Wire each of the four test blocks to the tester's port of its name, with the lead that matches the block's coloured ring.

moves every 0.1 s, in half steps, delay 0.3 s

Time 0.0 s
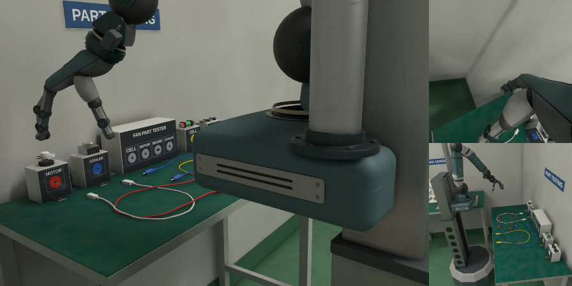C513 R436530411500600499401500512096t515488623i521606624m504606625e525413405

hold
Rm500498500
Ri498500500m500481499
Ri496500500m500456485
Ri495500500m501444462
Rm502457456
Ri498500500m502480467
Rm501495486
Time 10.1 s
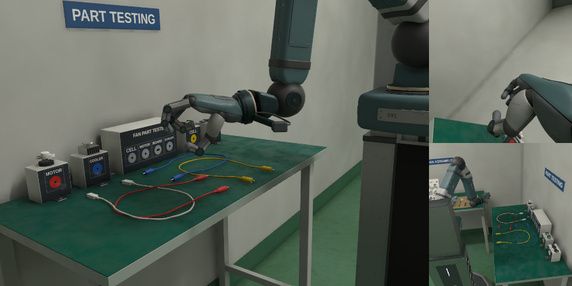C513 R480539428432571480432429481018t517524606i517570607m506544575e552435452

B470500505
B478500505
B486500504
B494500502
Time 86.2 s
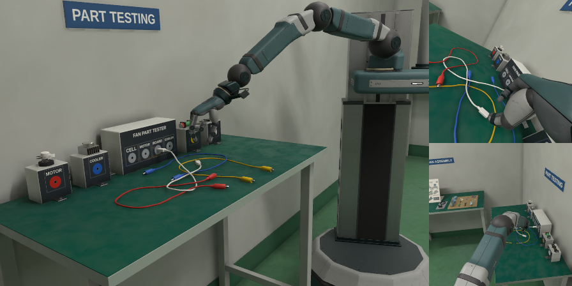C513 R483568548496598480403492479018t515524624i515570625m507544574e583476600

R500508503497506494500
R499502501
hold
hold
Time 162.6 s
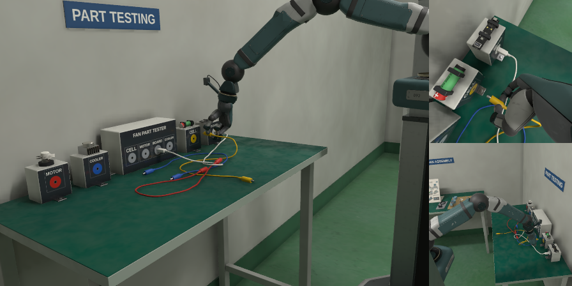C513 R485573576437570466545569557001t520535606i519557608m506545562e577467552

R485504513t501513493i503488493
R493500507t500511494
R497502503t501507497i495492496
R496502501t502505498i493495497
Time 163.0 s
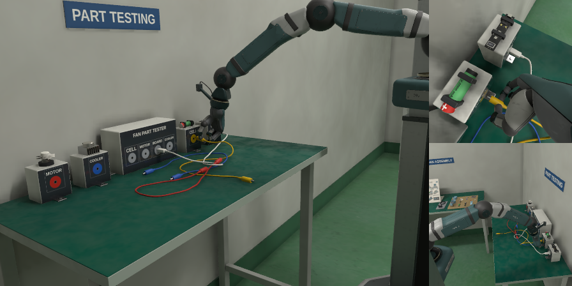C513 R480576580437570466545568557000t518536606i526556607m506545562e575476554

hold
R497500503t503506497i499495497
R496498504t503508496i501494497
R494498506t502510495i501493496
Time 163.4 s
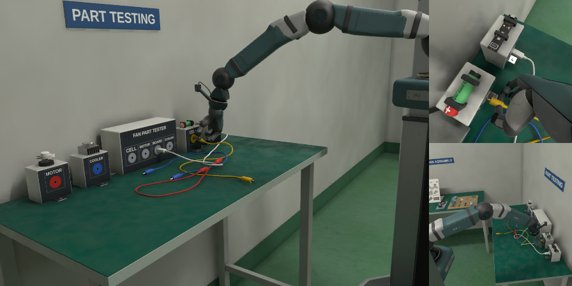C513 R479576580436570467545568557002t518535606i519557607m506545562e575477554

R493498504t503511495i502491496
R493498504t503512495i502490495
Rt504513494i503488494
Ri502487493
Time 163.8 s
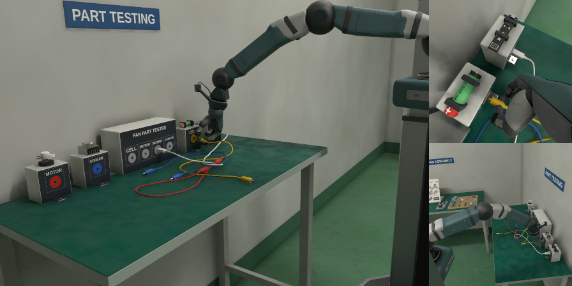C513 R479576581437570467545568557001t517535605i519557608m506545562e575478555

Ri500487492
Ri496486490
hold
Ri502487492
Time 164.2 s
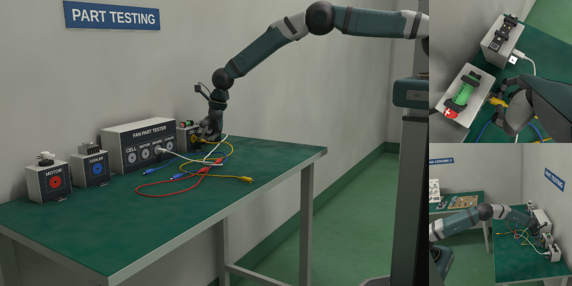C513 R479577581436570467545568557000t517537605i522557608m506545562e575478555

hold
hold
R507502496
R517504491
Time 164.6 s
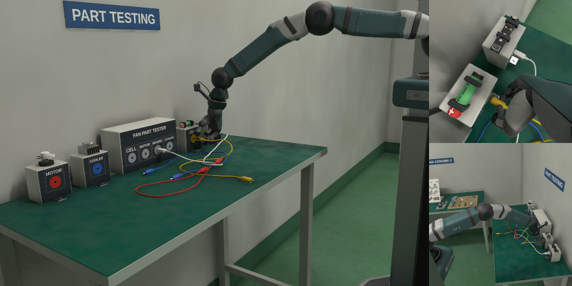C513 R478576581436570467545568558000t517536605i518557608m506545562e575478555

R520504489
R513498490t502511495i502489494
R508500494500498500500t501507497i501493496
Rt501505498i501495497
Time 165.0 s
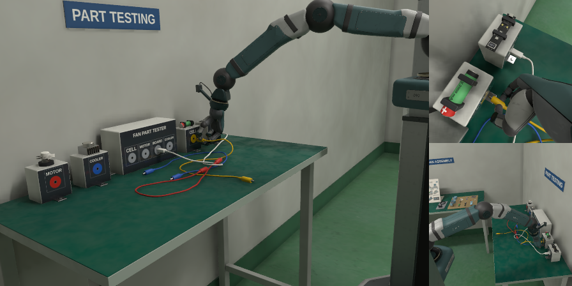C513 R481577580436569467545569557001t519536605i518557608m506545562e575475554

hold
hold
hold
hold
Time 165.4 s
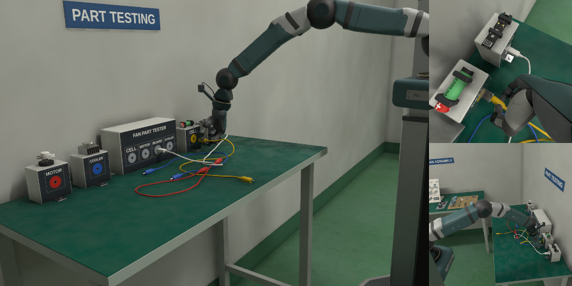C513 R482577579437569466544568558002t519535606i518558608m506545562e576474554

R497498500503494503500
R496496501507486507500
R496496501509482508500
R496498501509484508500
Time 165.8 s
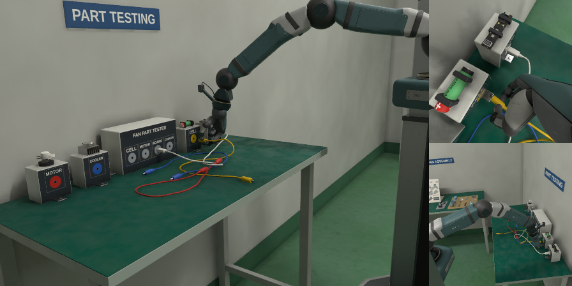C513 R481577579437569466542568559002t519535606i518558608m506545562e576474554

R496498501
R497498503501498501500
hold
hold
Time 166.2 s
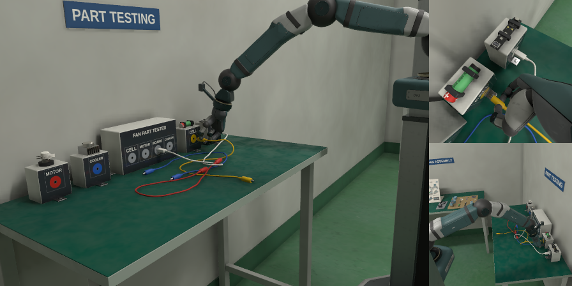C513 R481576579437568463532567567002t519535606i518558608m506545562e576472554

R500500500
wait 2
R499498501
R497496503t500505498i502493496
R493498504
R492500506
R493502504
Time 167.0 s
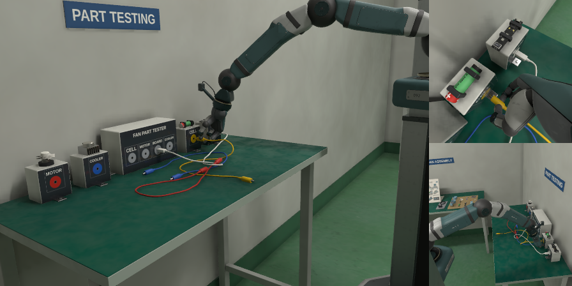C513 R480576580437568463532567567002t519535606i518558608m506545562e576472554

R496502504
R497502503
R497502503t501506498i500493496
R494502503t501508497i500491495
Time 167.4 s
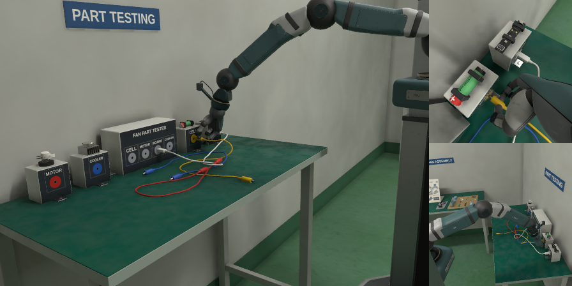C513 R479576581437568463532567567002t519535606i520558608m506545562e576474555

R493498504t502509496i501490494
Rt502510496i502489494
R494498503t503512495i503488493
R493498504t503513494i503487492
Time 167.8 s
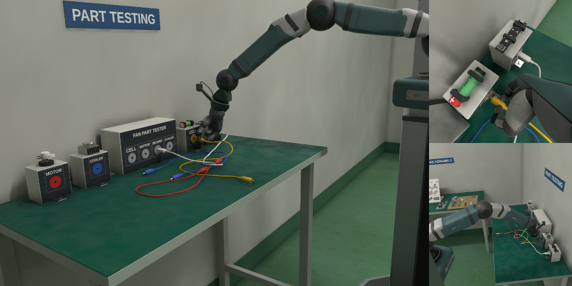C513 R478576581437568463532567567001t517535606i518557607m506545562e575475555

hold
hold
hold
R493498501t503515492i503485490m500500501
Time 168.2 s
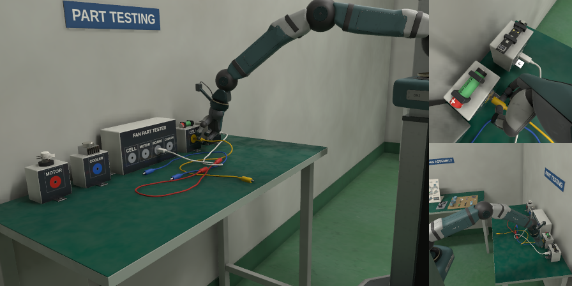C513 R478576582437568463532567567001t518535606i518557607m506545562e575476555

R490500502t504521487i505480485
R489500503t504522487
R487498504i505479485
R486498506
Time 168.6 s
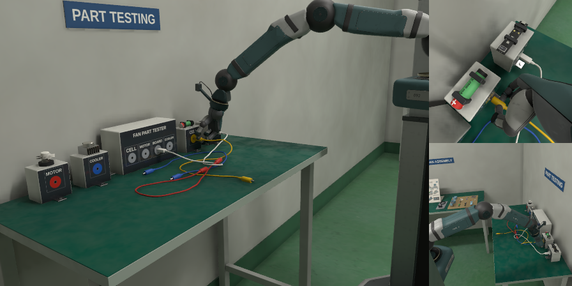C513 R477576582437568463533567567000t518536605i519557607m506545563e575477555

R486498506
R489496503
R486494503
R487494504
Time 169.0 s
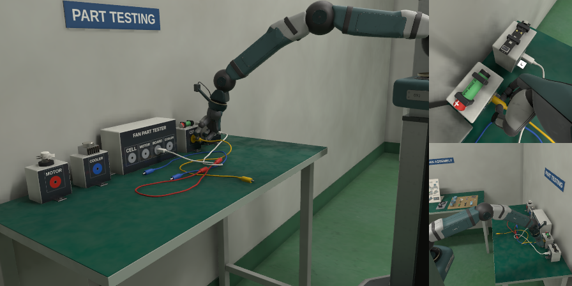C513 R476577582437568463533567567000t518536605i519557607m506545563e575479555

R492494509501500501500t504522486i505479486
R492498511
R490502510
R487504507
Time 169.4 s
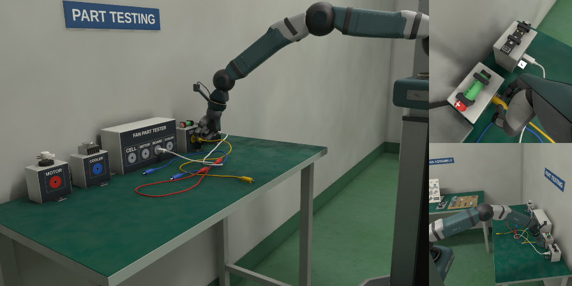C513 R476576582437568463533567567000t517536605i519557607m506545563e575479555

R484504504
R484502502
R483498500
R486498503
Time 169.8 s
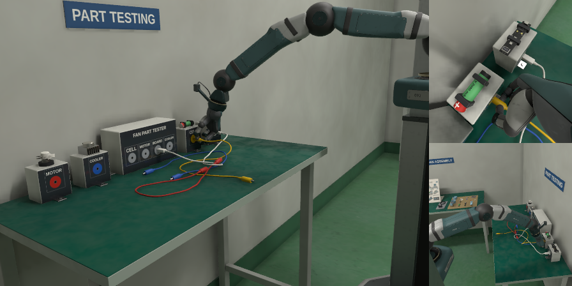C513 R476577582437568463533567567000t516536605i519556607m506545563e575479555

hold
R486498506
hold
hold
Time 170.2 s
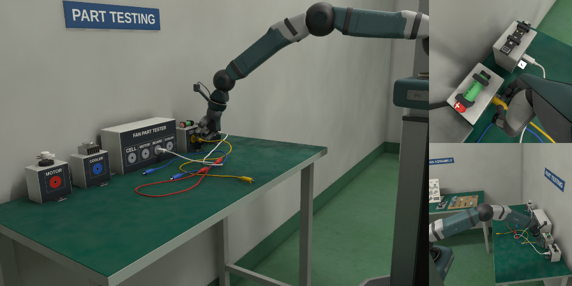C513 R476577582437568463533567567000t516536605i519557607m506545563e575479555

R492498503t502512494i502488494
R494500503t500499500i500499500
R494500503t500498500i500502500
R496500501t500496501i497503499
Rt500493500i498508499m500499503
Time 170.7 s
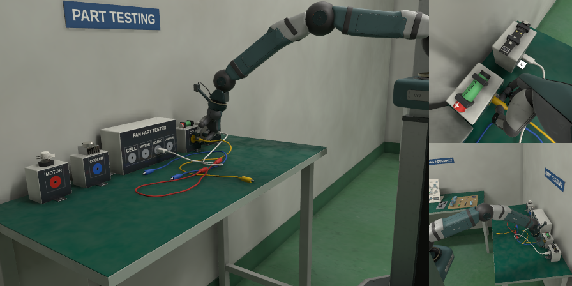C513 R476577583436568463533567567001t516535605i522557608m506545563e575478555

Rt501492500i498509499m500498506
Ri498506500m500498508
Rt501499501i499502501m500499507
Rt501502501m500500505
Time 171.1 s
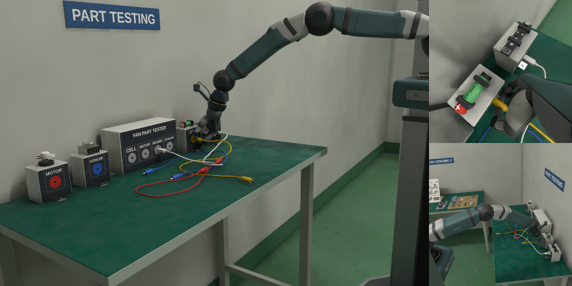C513 R476577583436568463533567567011t516528606i518564607m506544566e575479556

hold
hold
Rm500500501
hold
